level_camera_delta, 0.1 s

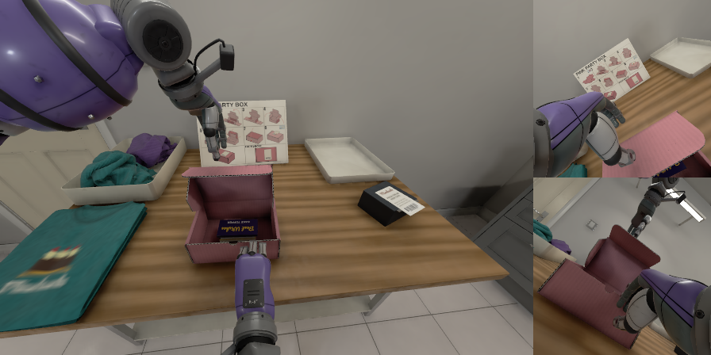R -40 398 219, -4 69 72, -4 -72 69, 16, tips 15 32 125, 21 62 125, 4 62 125, -13 63 121. L -108 182 363, 9 99 -9, 6 -10 -99, 50, tips 15 -14 124, 21 -79 125, 4 -79 125, -13 -80 121. Base. Camera 463, 0 59 81, 100 0 0

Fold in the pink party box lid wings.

R501518507516499501501i500499500m499499499 L520508500499501508499t500500500i500500500m500500500r500501501
